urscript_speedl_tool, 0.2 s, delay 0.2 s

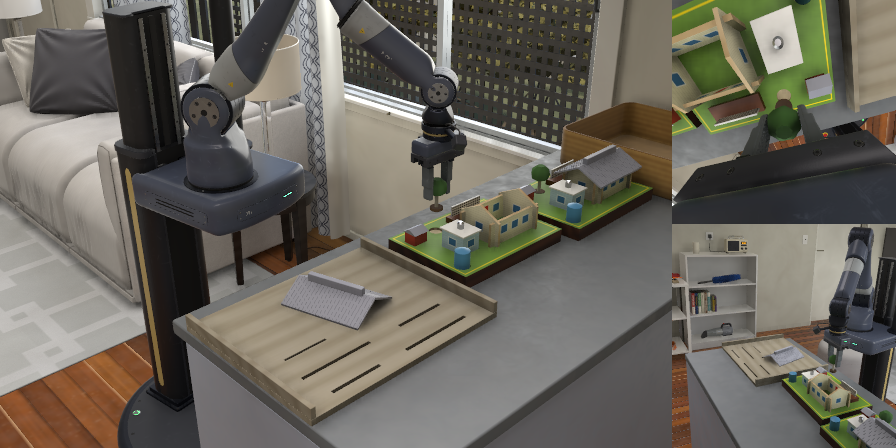R 188 698 1548, -1 100 1, -77 0 -63, 40. Base. Camera 822, -2 44 90, 100 3 0

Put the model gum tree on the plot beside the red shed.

speedl(in_tool([0.000, -0.002, 0.037, 0.00, 0.00, 0.00]), a=5)
rq_move(185)
set_base([0.000, 0.000, 0.00])
